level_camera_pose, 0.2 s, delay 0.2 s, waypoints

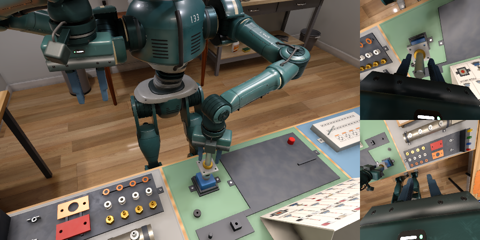R -181 271 370, -5 100 -1, -96 -5 -28, 36. L 93 577 444, 0 100 0, 98 0 -22, 43. Base. Camera 1539, 0 68 74, 100 0 0
R455568343495600499404495472036 L523644361500600500598500478043 B500500500

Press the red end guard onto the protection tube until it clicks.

R455568343495600499404495473036 L525625362500600500598500478043
